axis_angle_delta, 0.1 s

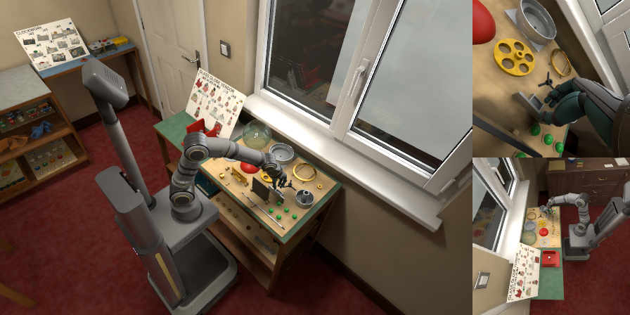R 430 -228 889, -21 -13 -97, 97 -12 -19, 18, tips 13 24 105, 20 54 105, 5 55 105. Base. Camera -236 -647 1920, 47 49 -74, 73 -69 0

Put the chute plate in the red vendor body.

position: 0.0 0.0 -0.4; rotation: 0.17 -0.63 0.76 0.2; gripper: 1.8; thumb: 0.0 0.0 0.0; index: 0.0 0.0 0.0; middle: 0.0 0.0 0.0
base: 0.0 0.0 0.0
